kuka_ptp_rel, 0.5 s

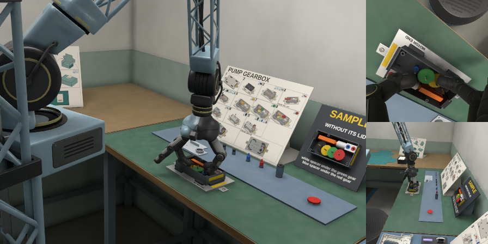R joints 34 40 19 127 -37 18 -89, 545 -147 38, 1 2 -100, -27 96 2, 37, tips 0 -32 157, 30 122 159, 0 29 161, -30 122 159. Torso joints 539. Camera -465 -759 579, 79 53 -32, 57 -82 5

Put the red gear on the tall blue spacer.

PTP_REL {A1 4.22, A2 -0.82, A3 2.85, A4 -1.27, A5 0.71, A6 2.96, A7 -3.94}
GRIP(37.3)
SET_index({index_x 0.0, index_y 0.9, index_z -1.0})
SET_ring({ring_x 0.0, ring_y 1.1, ring_z -0.6})
